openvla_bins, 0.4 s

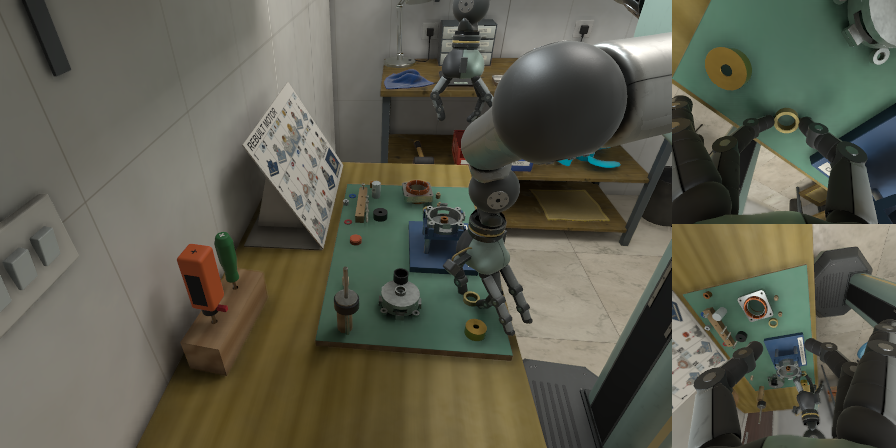R 288 -260 1003, -1 90 43, 97 12 -22, 48, tips 0 -34 145, 23 100 132, 0 32 146, -23 100 132. L 263 136 804, 5 82 57, -55 -45 70, 27, tips 0 26 145, 23 -98 132, 0 -18 147, -23 -99 132. Base. Camera 1459, -4 -82 -58

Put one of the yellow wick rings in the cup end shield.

128 128 128 128 128 128 98 128 128 128 128 128 128 128 128 128 128 128 128 128 122 124 128 128 128 23 128 128 128 128 130 129 128 128 127 128 130 130 128 128 128
